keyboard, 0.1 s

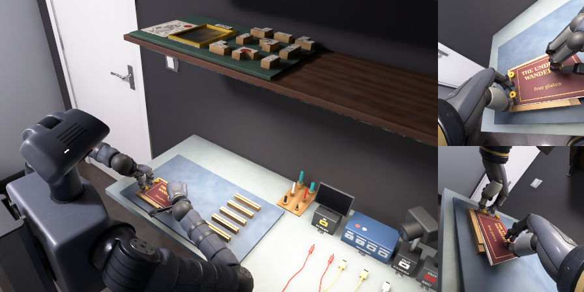R -162 947 997, -14 84 53, -22 -55 81, 4, tips 15 38 124, 23 56 126, 6 56 125, -10 40 66, -22 39 59. L -277 950 1050, 0 100 0, -36 0 -93, 10, tips 15 -34 125, 24 -59 125, 7 -60 125, -10 -40 61, -21 -40 55. Base. Camera 1002, 2 57 82, 100 -3 0

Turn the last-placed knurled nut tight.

R> z10 thumb 0 1 -1 L> e11 x10 ring 0 0 -1 little 0 0 -1
